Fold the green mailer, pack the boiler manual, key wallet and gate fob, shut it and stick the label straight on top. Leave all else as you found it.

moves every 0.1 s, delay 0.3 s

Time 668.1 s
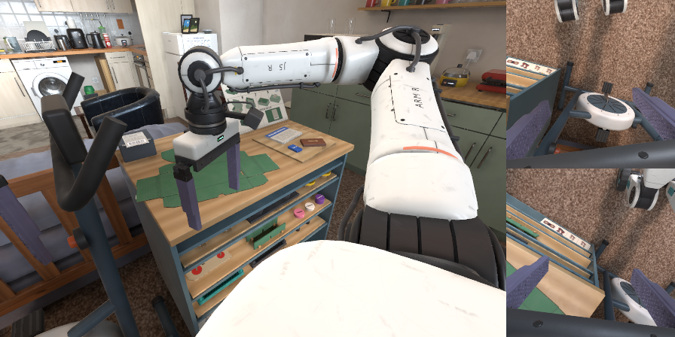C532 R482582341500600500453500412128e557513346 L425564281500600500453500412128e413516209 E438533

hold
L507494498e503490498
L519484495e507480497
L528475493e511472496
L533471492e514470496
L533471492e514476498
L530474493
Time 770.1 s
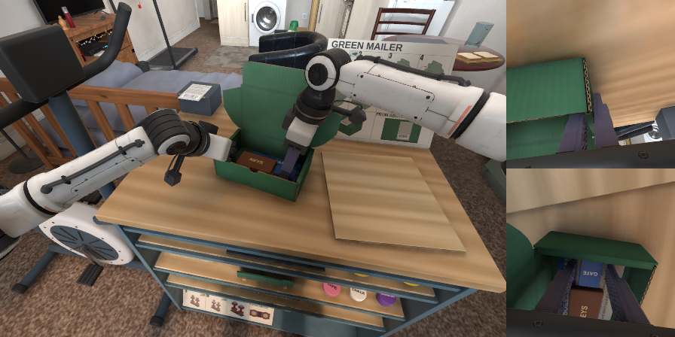C544 R522602353484599507458500409047e584538293 L486601373531569565409500542009e404570289 E505544

R495462495509502492528
R492457494513502489500
R491455494515502487533
R494453500515502486500e484463497
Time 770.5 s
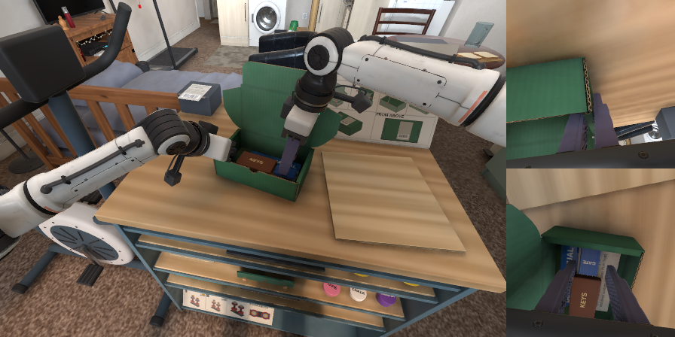C544 R521590352491598515457509410047e584531292 L486601373531569565409500542009e403570289 E505544

R497452508515502487500
R500452514515502488500
R502452517514501489500
R503452518514500489500
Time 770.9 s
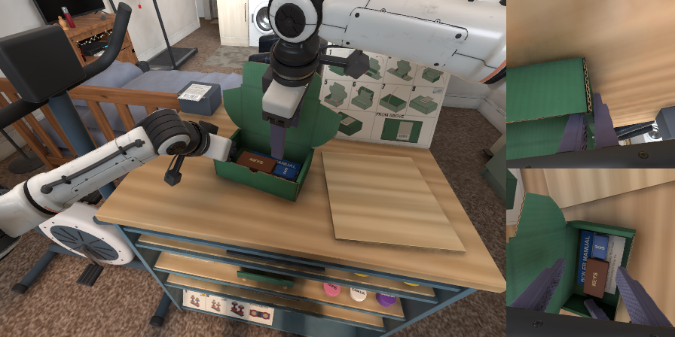C544 R518569352511592538459539418080e577515292 L486601373531569565409500542009e404570289 E505544

R503456520514501489500e482476492
R507471525510501493500
R512489529506500496478
R514510528
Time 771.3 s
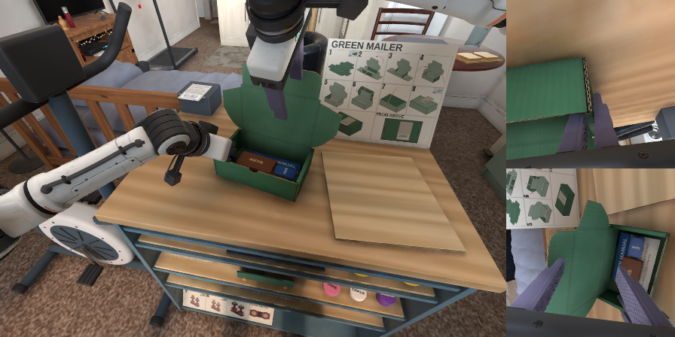C544 R520548360526578556466562429080e569504289 L486601373531569565409500542009e404570289 E505544

R511524523501500500460
R506524514502500500462
R502517505505499498475
R499512499509499495500
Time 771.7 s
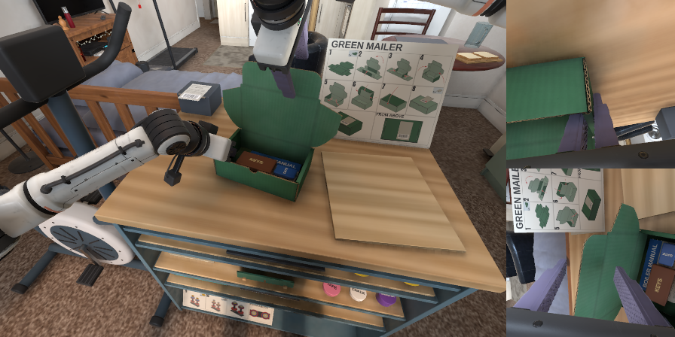C544 R525550371529575560468567433053e568507290 L486601373531569565409500542009e403570289 E505544

R499511498514500493490
R499511498518500491489e497499500
R499511498521500490490e492502502
R499512498522500490490e488508504
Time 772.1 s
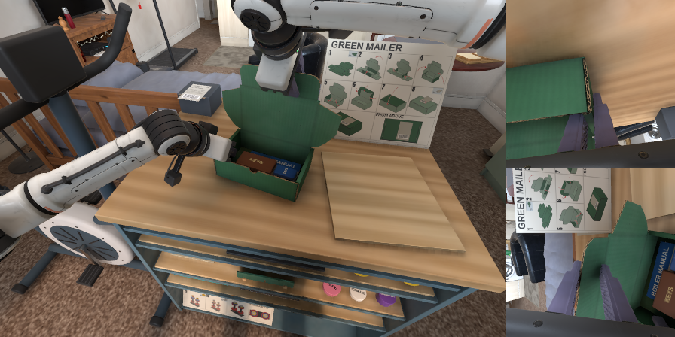C544 R525554372533563570473578443021e570509291 L486601373531569565409500542009e404570289 E505544

R500510500522500490494
R502508504521500490495
R503503507519500491500
R502501505512500494500
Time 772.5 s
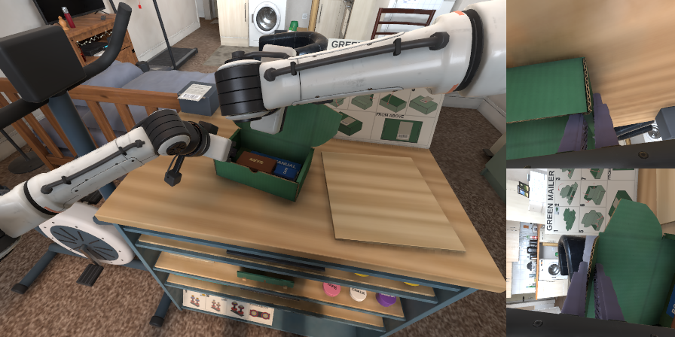C544 R525557371540531586487595472004e565511292 L486601373531569565409500542009e404570289 E505544

R501499501504500498529
R499492497498500501500
R497485494496501502500
R497487489496501502500
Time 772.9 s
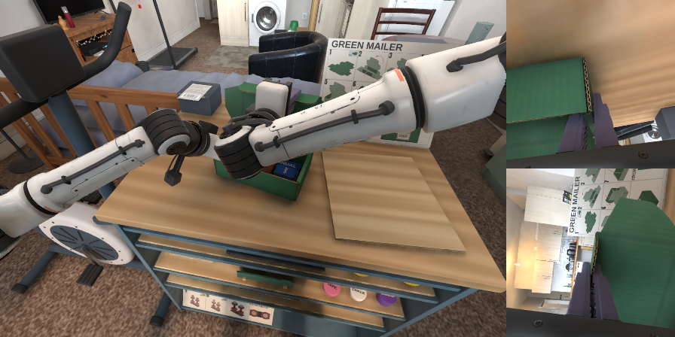C544 R525558372542511590496599490003e561515293 L486601373531569565409500542009e404570289 E505544

R495495483495500502500e503488496 L499503500500500500525
R494496474493500503500
R494496466490500505496
R505500464486500508500
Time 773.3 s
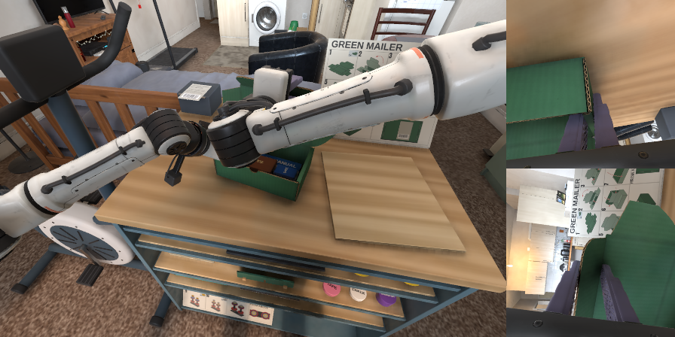C544 R524553367542518589492598483032e562511292 L486601373530569565409500542009e404570289 E505544

R519503465484500509489e535485490 L500497500500500500500
R531507473484500510500e546487486 L500485495498500501500
R538510483485500510489e553496484 L498472491496500502500
R542513489485500510500 L495462488494500503500
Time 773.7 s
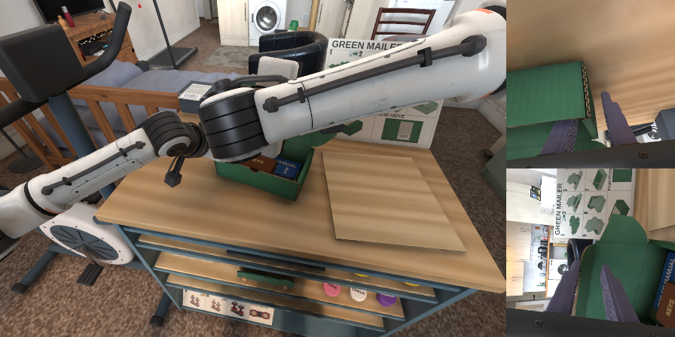C544 R526553352538539584482592465024e572505289 L486602373530570565409500542034e403570289 E505544

R542514494485500510495 L493457488492500504486
R537519503484499510500 L487462502490500505500
R532523512483499511494 L480470519490500505472
R524525520484499510500 L476478531490500504500
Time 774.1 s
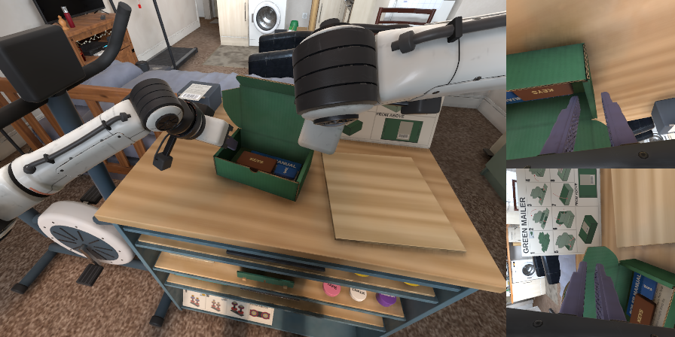C544 R541557346531560574471580448006e590505283 L484589369528575560409500542034e404565292 E505544

R516523523485499509500 L478483537491500502466
R510518520489499507500 L491487541494500499500
R507512514493499505500 L505489541496500496500
R504506507 L512491533497499495500
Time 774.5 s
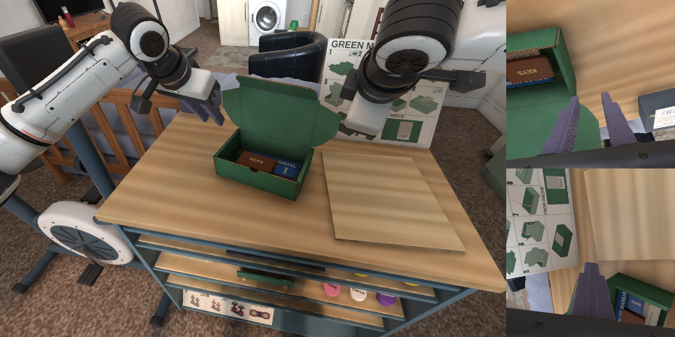C544 R554568354517582554460556428000e606514277 L474576380523586546409501542034e411550300 E505544

R501502502 L511494524499499495500
L506497513
R500500500500500500500
hold
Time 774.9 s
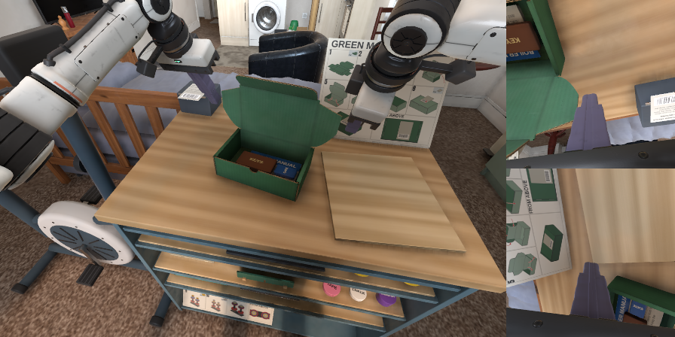C544 R556572357513586549458550424000e606517278 L478572394529587541410510542000e425542305 E505544

hold
R494500505 L504501496
R488500507500499500500 L508500492500499500500
R487500501 L505500490
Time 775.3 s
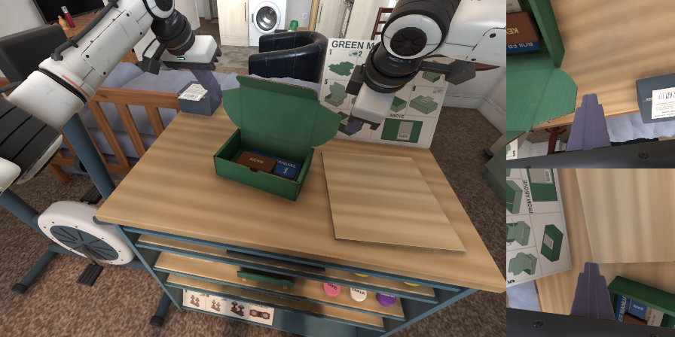C544 R556572358513586549458549424000e607517278 L478571395529586542410510542000e426542306 E505544

R489500493e496494501 L500500487
R487500488 L499501483
R483500486 L501501480
R479499487 L506500477e487505496
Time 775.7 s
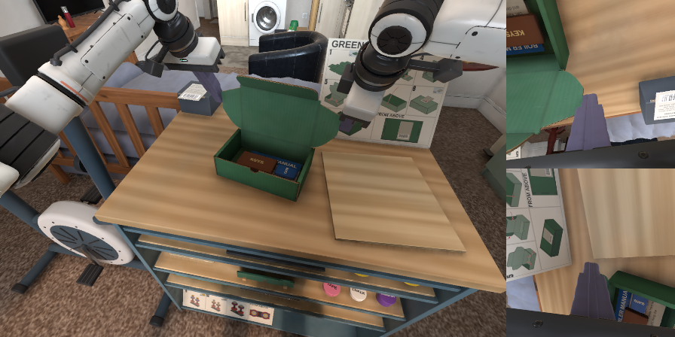C544 R552572358513586549459549424000e603516280 L479572391528586543409509541000e423544305 E505544

R476499490 L510500476e488503496
R474499495 L515500478e495503498
R473499500 L519500480e502504500
R473500506 L524501484
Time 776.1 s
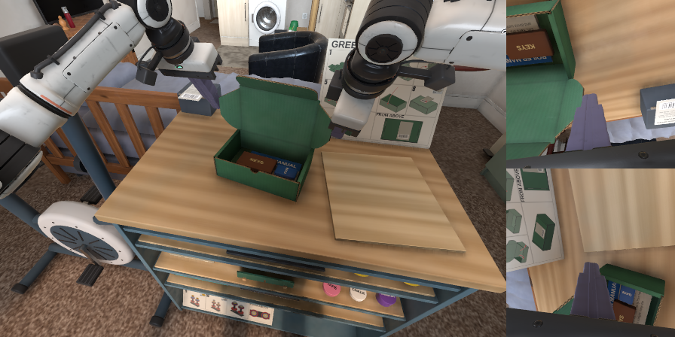C544 R545572352513586549459549423000e601514281 L480571382528586543409509541000e416547303 E505544

R476500510 L525501488
R485500507 L517501494
R497500502 L504501499
R513499494 L486499506
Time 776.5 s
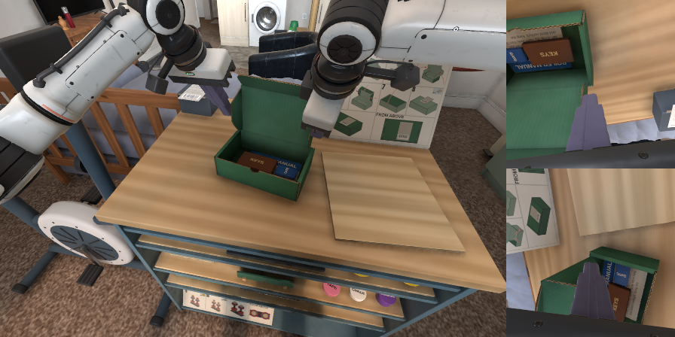C544 R535572354513586549459549423000e594514285 L488572376528586543409510541000e417548303 E505544

R528498489 L473498514
R534497492500500500500 L472497521
R532496501 L480495524
R520495515 L498494524
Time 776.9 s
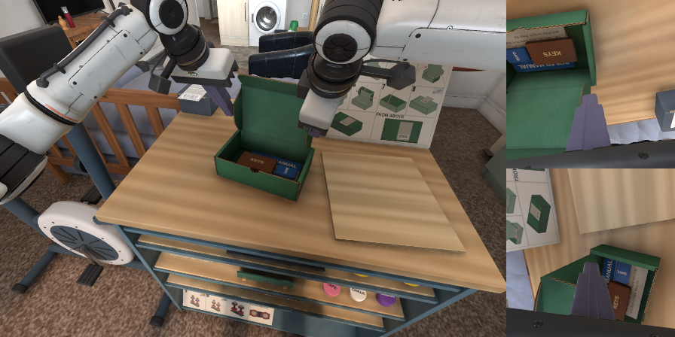C544 R539572352513586549459550423000e597514283 L484571378529586542409510541000e417548303 E505544

R507494524e492497504 L515494521
R500497518 L514497512
hold
L500499500
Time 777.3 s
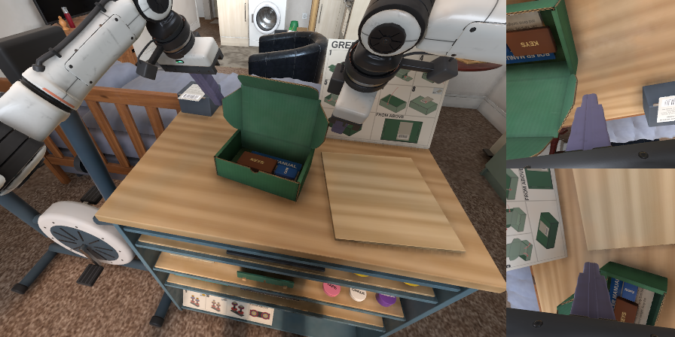C544 R548570356512586549459549423000e602515281 L481569387529586542410511541000e419545304 E505544

hold
R500500501 L502500500
R493499508 L510499500
R486498514 L519498499
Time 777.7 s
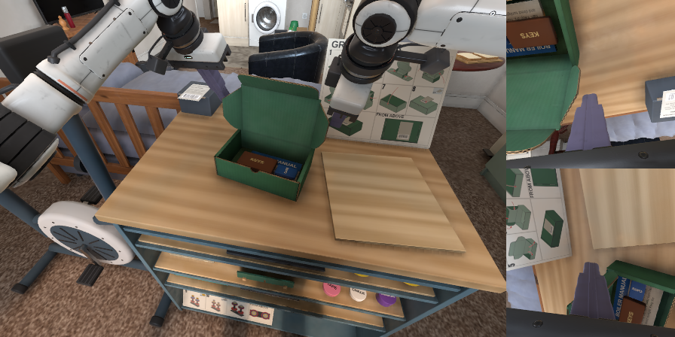C544 R547569359513586549459549423000e600514282 L484569388529586542409510541000e424543305 E505544

R485498514 L520498498
R487498511 L517498497
R489499507 L513498496
R491500504 L509499496
